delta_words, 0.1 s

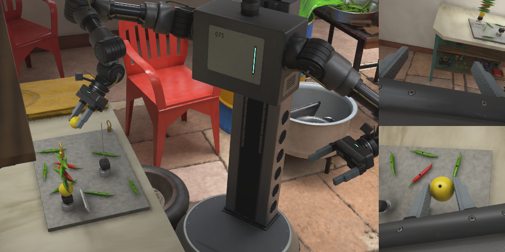R -361 913 1532, -54 71 -46, -64 0 77, 38. L 390 843 1185, -89 30 -35, -36 4 93, 110. Camera 1040, 1 52 86, 100 -2 0

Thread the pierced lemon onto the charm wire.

R right 29 up 36 near 37 ccw 6 close 3 L right 0
